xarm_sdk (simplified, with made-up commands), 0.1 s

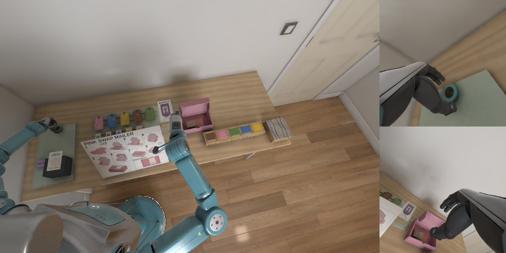R 570 -196 415, 29 11 -95, 89 33 31, 55, tips 15 12 124, 21 82 125, 4 82 126. L 458 641 45, 0 0 -100, -65 -76 0, 64, tips 15 -7 124, 21 -86 126, 4 -86 125. Base. Camera 266 -344 1151, 40 11 -91, 31 -95 2
right.set_servo_cartesian([569.8, -195.6, 414.7, 162.2, 0.0, 110.2])
right.set_gripper_position(490)
right.move_thumb(14.9, 11.8, 124.4)
right.move_index(20.9, 81.8, 125.2)
right.move_middle(3.9, 82.5, 125.6)
left.set_servo_cartesian([457.7, 641.4, 45.0, 179.9, -0.2, -40.4])
left.set_gripper_position(567)
left.move_thumb(14.8, -7.2, 124.4)
left.move_index(21.2, -86.4, 125.6)
left.move_middle(3.8, -86.3, 125.2)
base.move(0.0, 0.0, 0.0)

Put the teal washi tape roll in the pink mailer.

right.set_servo_cartesian([569.7, -195.4, 414.9, 162.2, 0.0, 110.2])
right.set_gripper_position(495)
right.move_thumb(14.7, 11.4, 124.7)
right.move_index(21.3, 81.6, 125.1)
right.move_middle(3.9, 82.7, 125.6)
left.set_servo_cartesian([457.2, 642.3, 30.0, 179.9, -0.2, -40.4])
left.move_thumb(14.9, -7.3, 124.4)
left.move_index(21.1, -86.3, 125.6)
left.move_middle(3.7, -85.6, 125.2)
